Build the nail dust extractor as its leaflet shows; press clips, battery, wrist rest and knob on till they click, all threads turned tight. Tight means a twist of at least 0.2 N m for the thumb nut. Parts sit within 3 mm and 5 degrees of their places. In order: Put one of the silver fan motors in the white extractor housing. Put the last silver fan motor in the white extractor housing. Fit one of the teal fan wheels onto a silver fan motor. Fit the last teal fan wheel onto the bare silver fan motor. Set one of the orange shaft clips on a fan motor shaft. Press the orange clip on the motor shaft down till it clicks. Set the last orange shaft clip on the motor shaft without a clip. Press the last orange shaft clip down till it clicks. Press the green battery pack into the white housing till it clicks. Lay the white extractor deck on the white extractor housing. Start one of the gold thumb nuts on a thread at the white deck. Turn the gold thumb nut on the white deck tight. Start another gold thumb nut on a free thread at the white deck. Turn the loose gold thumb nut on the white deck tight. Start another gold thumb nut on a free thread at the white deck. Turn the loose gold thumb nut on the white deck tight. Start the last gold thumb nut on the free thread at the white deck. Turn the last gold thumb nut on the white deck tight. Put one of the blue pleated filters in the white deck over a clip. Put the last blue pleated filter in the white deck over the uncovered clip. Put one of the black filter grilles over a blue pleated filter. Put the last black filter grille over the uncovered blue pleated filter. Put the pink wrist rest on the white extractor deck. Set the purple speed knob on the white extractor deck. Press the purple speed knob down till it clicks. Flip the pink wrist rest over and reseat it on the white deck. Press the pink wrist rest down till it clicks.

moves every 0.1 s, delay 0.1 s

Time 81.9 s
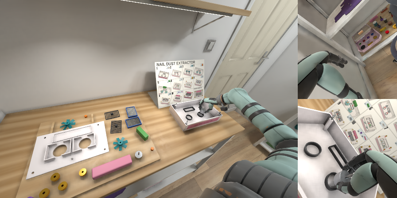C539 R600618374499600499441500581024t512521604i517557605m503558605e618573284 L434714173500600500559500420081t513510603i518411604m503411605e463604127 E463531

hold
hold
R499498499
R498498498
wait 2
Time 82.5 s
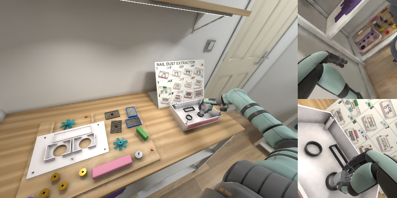C539 R600618373499600499442500581024t512521604i517557605m503558605e618573284 L434714173500600500559500419081t513510603i518411604m503411605e463604127 E463531

hold
R499500499
R498502498
R498503498
R499503498
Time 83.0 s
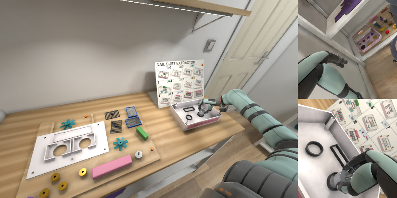C539 R599619373500600499441500581024t512521604i517557605m503558605e618573284 L434714173500600500559500420081t513510603i518411604m503411605e463604127 E463531

R499502498
R499502499
R499502499
R499502499
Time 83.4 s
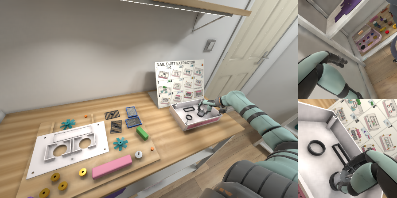C539 R599621373499600499441500581024t512521604i517557605m503558605e618574283 L434714173500600500559500420081t513510603i518411604m503411605e463604127 E463531

R499502499
R500502499
R500503499t504526491i500484495
R500502500
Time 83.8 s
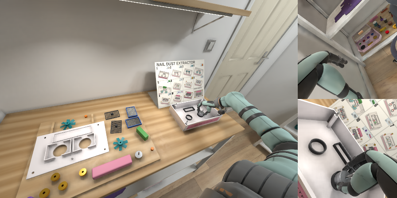C539 R599623373499600499442500581024t511521604i517557605m503558605e618575283 L434714173500600500559500420081t513510603i518411604m503411605e463604127 E463531

hold
R499498499
hold
hold
Rt502520494i499488496m501492497
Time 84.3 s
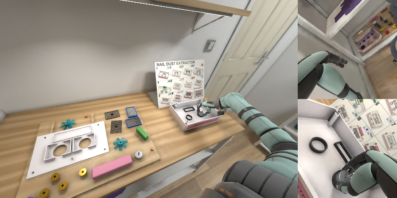C539 R599624373499600499442500581024t512521604i518557605m503558605e618576283 L434714173500600500559500420081t513510603i518411604m503411605e463604127 E463531

Rt501507499i500496499m500497499
R499497499t500499500i500501500m500501500
R499496499t500499500i500501500m500501500
R500494499t500499500i500502500m500502500
R500491499t500498500i500502500m500502500
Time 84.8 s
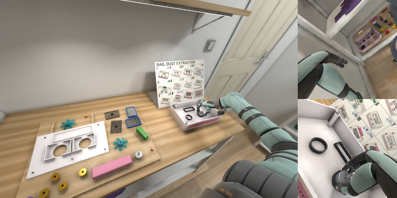C539 R599623373499600499442500581028t512519605i518559605m503560605e618576283 L434714173500600500559500420081t513510603i518411604m503411605e463604127 E463531

R499485500t500494500i500505500m500506500
R499478500500499499500t501493500i500507500m500507500
R499471499500493500500m500504500
R497468498500485500500i499503500
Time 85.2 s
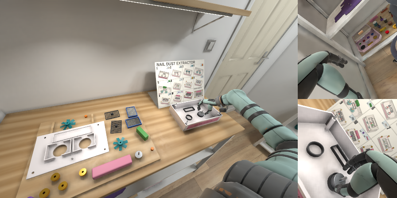C539 R599618373500600499441501581037t512514605i518563605m503565605e619572283 L434714173500600500559500420081t513510603i518411604m503411605e463604127 E463531

R491470493500482500500t500499500
R484474488500481500500
R479481484500481500500
R475488482500481500500
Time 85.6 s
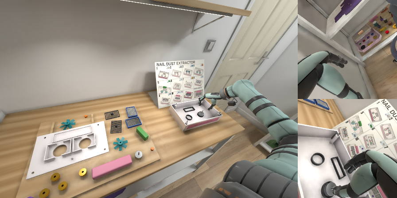C539 R596605370500600500423500564042t513511605i518566605m503566605e619568285 L434714173500600500559500420081t513510603i518411604m503411605e463604127 E463531

R473494480500481500500
R473498479499482500500t500501500
R472500479499482501500
R472502480499481501500
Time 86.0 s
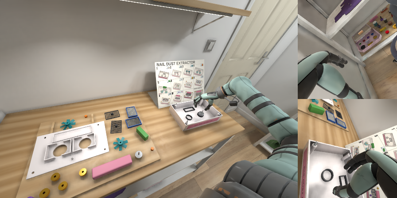C539 R585603362501600500408501539042t513511605i518566605m503566605e619567285 L434714173500600500559500420081t513510603i518411604m503411605e463604127 E463531

R473502480499481500500
R473502480500482500500
R472501480500482501500
R472502480499481501500
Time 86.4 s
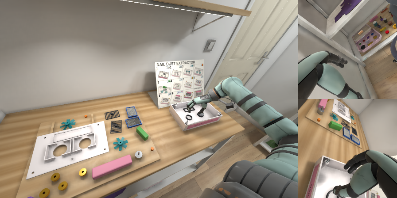C539 R573604354501600500401501512042t513512605i518566605m503566605e619568286 L434714173500600500559500420081t513510603i518411604m503411605e463604127 E463531

R473502479499481500500
R473501480500482500500
R473501480500482501500
R473502480500481501500
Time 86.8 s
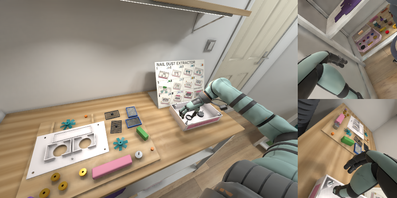C539 R561605345501600500401501484042t513512605i518566605m503566605e617568289 L434714173500600500559500420081t513510603i518411604m503411605e463604127 E463531

R473502480500481500500
R473501480499482500500
R473501480499482501500
R473502480500482501500
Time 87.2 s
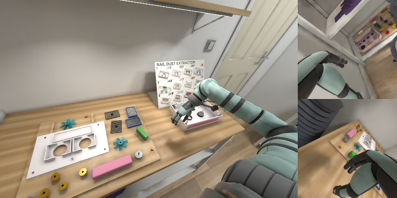C539 R549607336501600500410501456042t513512605i518566605m503566605e615567294 L434714173500600500559500420081t513510603i518411604m503411605e463604127 E463531

R473501480500482501500
R473501480500481501500
R474501480500481500500
R474501480500482500500
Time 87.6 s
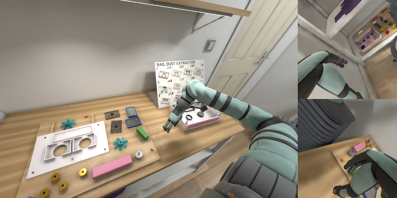C539 R537608328500600500426500433042t513512605i518566605m503566605e609566302 L434714173500600500559500420081t513510603i518411604m503411605e463604127 E463531

R473502480500482501500
R473502480500482501500
R473501480500482501500
R473501480500482501500
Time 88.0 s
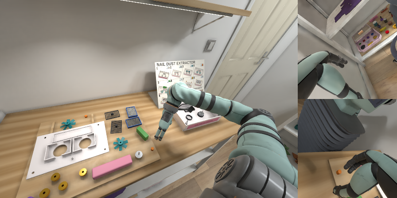C539 R526610319501600500448500415042t513512605i518566605m503566605e601568312 L434714173500600500559500420081t513510603i518411604m503411605e463604127 E463531

R474501480500481500500
R474502479500481500500
R473502479499482501500
R474501480499483501500
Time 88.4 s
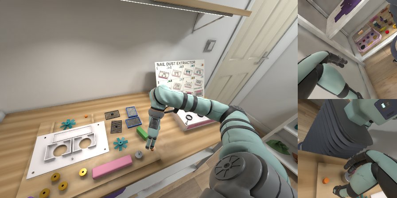C539 R514611311501600500474501403042t513512605i518566605m503566605e587574321 L435714173500600500559500420081t513510603i518411604m503411605e463604127 E463531

R478500483500485501500
R483500486500488501500e472511507
R491500492500493500500
R498499497
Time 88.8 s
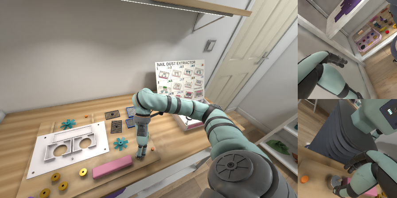C539 R504612304500600500497500400042t513512605i518566605m503566605e573580326 L435714173500600500559500420081t513510603i518411604m503411605e464604127 E463531

hold
hold
hold
hold
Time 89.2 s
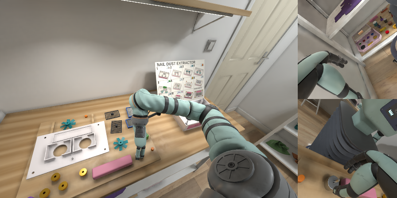C539 R503612303500600500499500400042t513512605i518566605m503566605e571580326 L435714173500600500559500420081t513510603i518411604m503411605e463604127 E463531

hold
R501499500
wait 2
R500499499
hold
R500502499t500499500i500501500m500501500
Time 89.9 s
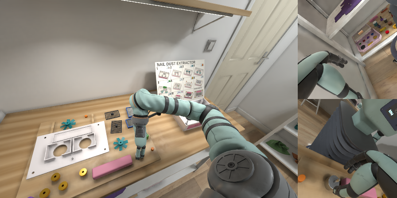C539 R503613303500600500499500400042t513512605i518566605m503566605e571580326 L435714173500600500559500420081t513510603i518411604m503411605e463604127 E463531

R500507499
R500511499
R500514499i500501500
R500514499
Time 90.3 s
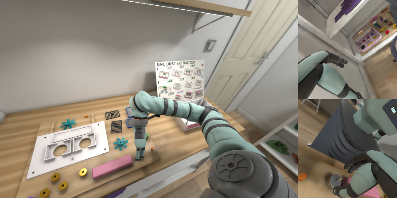C539 R503616303500600500499500400043t513512605i518567605m503567605e571582325 L435714173500600500559500420081t513510603i518411604m503411605e463604127 E463531

R500513499
R501511499
R501507499
R500504499
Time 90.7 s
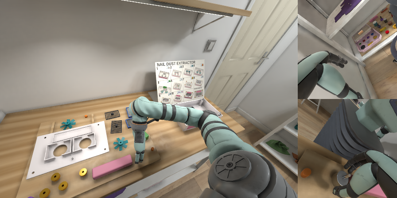C539 R503622303500600500499500400043t513511605i518568605m503567605e571586323 L435714173500600500559500420081t513510603i518411604m503411605e463604127 E463531

R500501499
hold
hold
Rt500505500i500495500m500495500
hold
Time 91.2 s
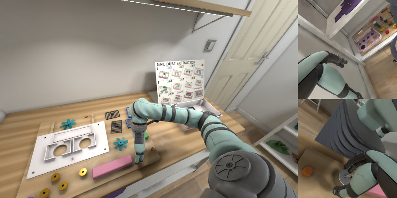C539 R503624303500600500499500400043t513511605i518567605m503567605e571587323 L435714173500600500559500420081t513510603i518411604m503411605e463604127 E463531

Rt500505500i500495500m500495500
Rt500505500i500495500m500495500
Rt500505500i500495500m500495500
Ri500495500m500495500
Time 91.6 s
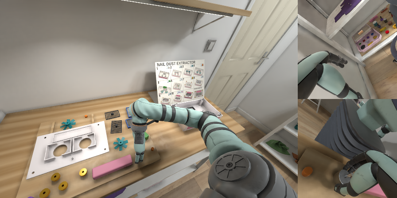C539 R503624303500600500499500400031t513517605i518561605m503561605e571587323 L435714173500600500559500419081t513510603i518411604m503411605e463604127 E463531

Rt500502500i500495500m500495500
Rt500505498i500497499m500498499
Rt501516496i500492498m500496498
Rt502526492i500487496m501493497
R500493501t503527491i499484495m501491497
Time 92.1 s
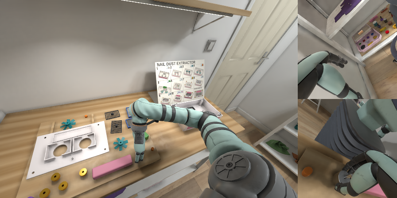C539 R503624303500600500499500400026t513519604i518558605m503558605e571587323 L435714173500600500559500420081t513510603i518411604m503411605e463604127 E463531

R500484504t503527491i499483495m501490497
R500478513500504500500
R499476525500511500500e505484504
R499480535500516500500i499483494m500490496e507487502
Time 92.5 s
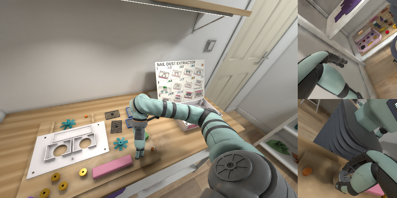C539 R503618306500600500497500400024t513521604i518557605m504558605e572583325 L435714173500600500559500420081t513510603i518411604m503411605e464604127 E463531

R499486541500518500500
R499491543500519500500
R500494544501519500500
R505495543501519500500
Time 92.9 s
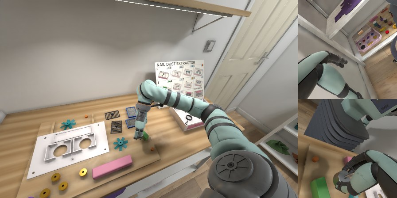C539 R502612323500600499471499404024t513521605i518557605m503558605e574578326 L434714173500600500559500420081t513510603i518411604m503411605e463605127 E463531

R512496541501519500500
R520496538501519500500
R528496533501519500500
R534496527501519500500
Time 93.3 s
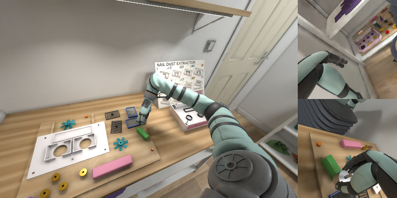C539 R507611342500600499445499417024t513521605i518557605m503558605e578575325 L435714173500600500559500420081t513510603i518411604m503411605e463604127 E463531

R538496522501519500500
R540496517501519500500e530490484
R542495512500519500500e531489481
R543496510500518499500
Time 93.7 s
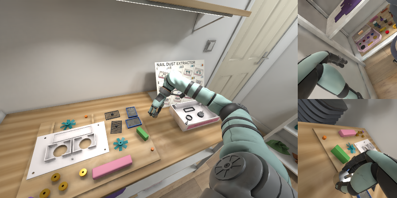C539 R523610352499600500423499436024t513521605i518557605m503558605e591570319 L434714173500600500559500419081t513510603i518411604m503411605e463604127 E463531

R543496509500518499500
R543496509500519500500
R544495509500519499500
R543496508500519499500
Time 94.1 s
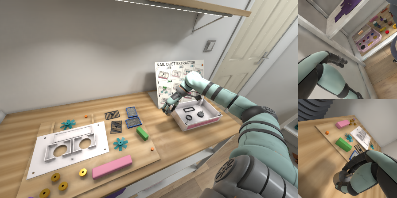C539 R542609357499600500408499461024t513521605i518557605m503558605e604563309 L434714173500600500559500420081t513510603i518411604m503411605e463605127 E463531

R543496508500519499500
R543498508500518499500
R543502509500519500500
R540508508500518500500
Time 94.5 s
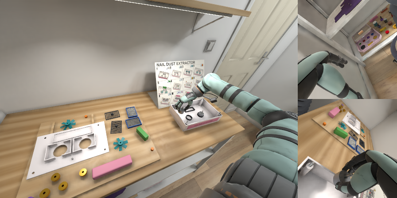C539 R561608361499600500401499489024t513521605i518557605m503558605e612560300 L434714173500600500559500420081t513510603i518411604m503411605e463605127 E463531

R534516506500517499500
R524520504500514499500
R512519502500508499500
R504514500500503499500
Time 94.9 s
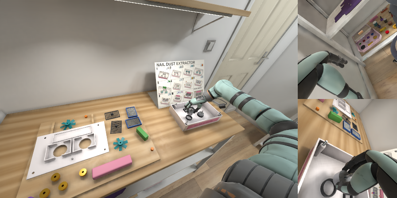C539 R576614365499600500401499514024t513521605i518557605m503558605e615564294 L434714173500600500559500420081t513510603i518411604m503411605e463605127 E463531

hold
R499500499
hold
hold
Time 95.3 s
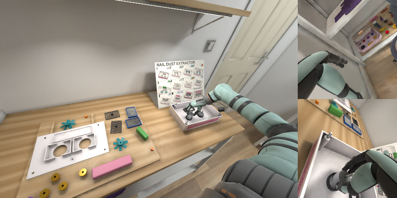C539 R578619365500600500401500517024t513521605i518557605m503558605e615567293 L434714173500600500559500420081t513510603i518411604m503411605e463605127 E463531

hold
hold
R498497499
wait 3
R500500499
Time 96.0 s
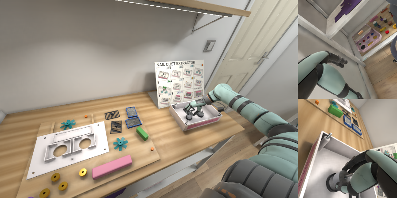C539 R577619365500600500401500517024t513521605i518557605m503558605e615566293 L434714173500600500559500420081t513510603i518411604m503411605e463605127 E463531

R500502499
R500503500
R500503500
R500502499
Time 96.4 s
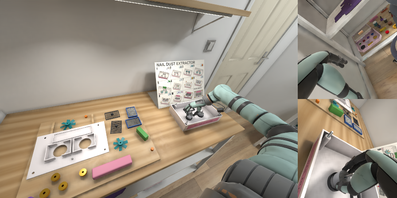C539 R578620365500600500401500517024t513521605i518557605m503558605e615567294 L434714173500600500559500420081t513510603i518411604m503411605e463605127 E463531

R499501498
R499501499
R499502499
R500502499
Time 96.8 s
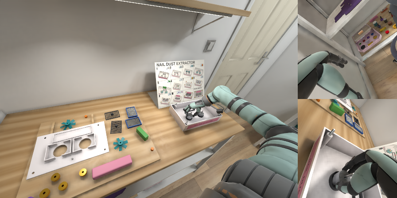C539 R578622365500600500401500517024t513521605i518557605m503558605e615568294 L434714173500600500559500420081t513510603i518411604m503411605e463605127 E463531

R500501499
R499501499
R499502499
hold
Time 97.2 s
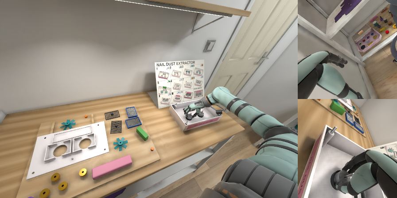C539 R578623365500600500401500517024t513521605i518557605m503558605e614570294 L434714173500600500559500420081t513510603i518411604m503411605e463605127 E463531

hold
R500495499
R500492499
R499490499
